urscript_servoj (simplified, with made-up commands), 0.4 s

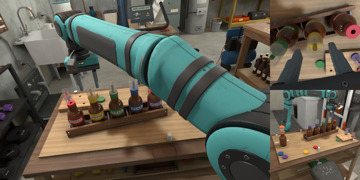R joints -50 4 82 0 93 28, 473 489 219, 0 0 -100, -37 93 0, 48. Camera -32 201 553, 81 18 -56, 15 -98 -8
servoj([-0.8712, 0.0785, 1.4358, -0.0009, 1.6238, 0.4921])
rq_move(143)

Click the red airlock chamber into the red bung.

servoj([-0.8823, 0.2049, 1.2434, -0.0008, 1.6904, 0.5031])
rq_move(134)
